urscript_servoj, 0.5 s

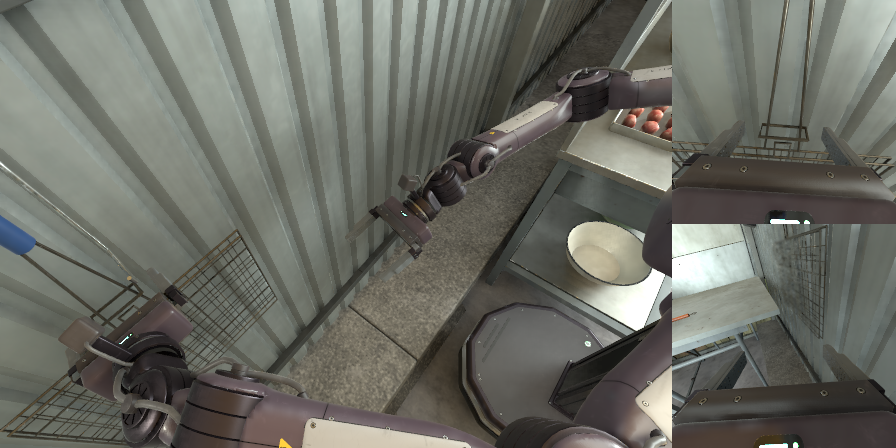R joints 65 -3 -86 70 -16 -5 -109, 506 342 1008, 23 91 -34, 95 -28 -10, 110. L joints 83 78 -71 49 -33 23 -109, 656 699 1193, 95 0 -32, 0 -100 0, 110. Torso joints 758. Camera 285 608 1616, 43 -38 -82, -75 -66 -9
servoj([1.1340, -0.0597, -1.5047, 1.2155, -0.2723, -0.0804, -1.9032]) # right
rq_move(1) # right
servoj([1.4522, 1.3539, -1.2347, 0.8631, -0.5762, 0.3978, -1.9042]) # left
rq_move(0) # left
set_torso([0.758])

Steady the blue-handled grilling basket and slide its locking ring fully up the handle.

servoj([1.1342, -0.0596, -1.5044, 1.2128, -0.2726, -0.0780, -1.9030]) # right
servoj([1.3033, 1.6847, -1.2424, 1.2395, -0.4162, 0.4225, -1.7162]) # left
